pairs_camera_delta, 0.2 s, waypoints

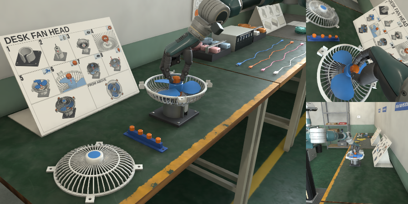R 74 -78 960, -1 90 44, -99 4 -11, 19, tips 15 31 124, 24 65 125, 6 64 125, -9 41 58, -21 41 52. Base. Camera 478, 2 -90 -43

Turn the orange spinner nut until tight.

position x=-1 y=+0 z=-1 rotation rx=-0.5 ry=+18.3 rz=+9.3 grip=-15 thumb thumb_x=+3 thumb_y=+19 thumb_z=-6 index index_x=-2 index_y=-9 index_z=-3 middle middle_x=+0 middle_y=-8 middle_z=-3 ring ring_x=-1 ring_y=+1 ring_z=-1 little little_x=+0 little_y=+0 little_z=+0 | base forward=+0 left=+0 turn_left=+0.0
